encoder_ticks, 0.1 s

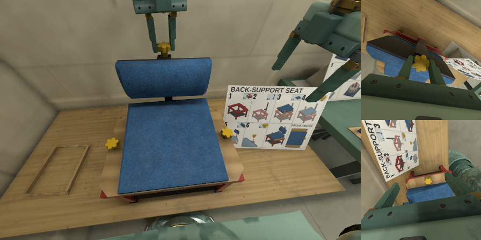R joints 141 63 -97 117 -111 134 -84, 392 -293 410, 2 1 -100, -100 -1 -2, 110. L joints 136 -2 -109 54 -92 120 -158, 543 -2 434, 0 1 -100, 19 -98 -1, 37. Torso joints 260. Base. Camera 175 -8 568, 62 -7 -78, -11 -99 0
3651,2770,940,3378,786,3573,1096,110,3598,2030,812,2658,1003,3410,250,37,260,0,0,2048

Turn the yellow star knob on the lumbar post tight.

3651,2771,940,3379,786,3574,1096,110,3599,2031,812,2660,1004,3410,217,27,260,0,0,2048
